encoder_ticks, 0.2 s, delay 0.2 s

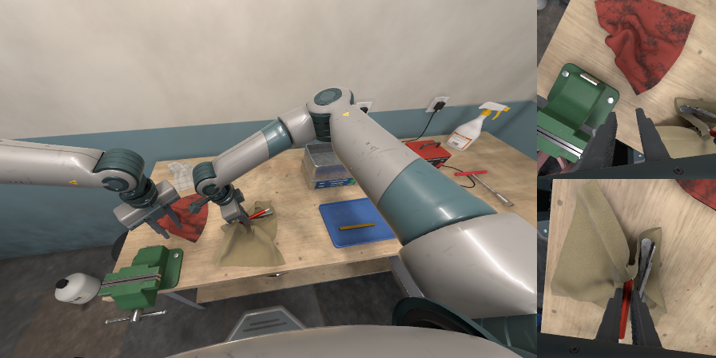R joints 91 0 -112 104 86 -85 2, 474 28 987, 6 -28 -96, 98 21 0, 14. L joints 109 51 -124 137 -95 68 -56, 425 251 1061, 0 0 -100, 65 -76 0, 32. Torso joints 854. Base. Head -8 48. Camera 134 -8 1577, 66 -9 -75, -14 -99 0
3082,2051,772,3230,3023,1079,2071,14,3293,2623,634,3603,962,2826,1408,32,854,0,0,2048,1957,2595

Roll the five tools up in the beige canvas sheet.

3088,2059,773,3242,3027,1077,2073,9,3294,2623,634,3603,962,2827,1408,32,854,0,0,2048,1957,2595
